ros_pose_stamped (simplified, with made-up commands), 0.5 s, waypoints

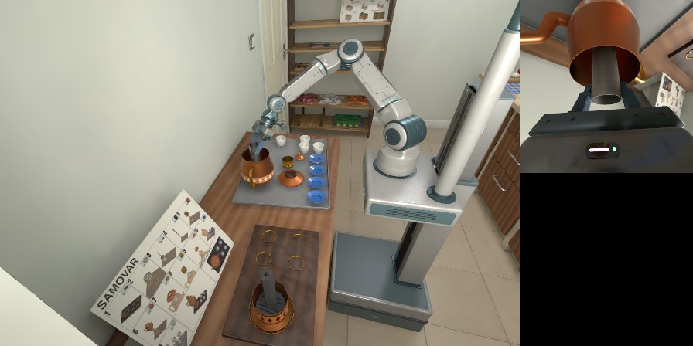R 659 31 203, 41 38 -83, -68 74 1, 50. Camera 304 965 827, 27 -75 -61, -96 -28 -8
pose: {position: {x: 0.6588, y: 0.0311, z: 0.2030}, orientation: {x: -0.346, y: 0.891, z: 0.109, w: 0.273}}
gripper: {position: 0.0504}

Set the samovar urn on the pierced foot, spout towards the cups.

pose: {position: {x: 0.6372, y: 0.0877, z: 0.2835}, orientation: {x: -0.346, y: 0.890, z: 0.107, w: 0.276}}
gripper: {position: 0.0403}
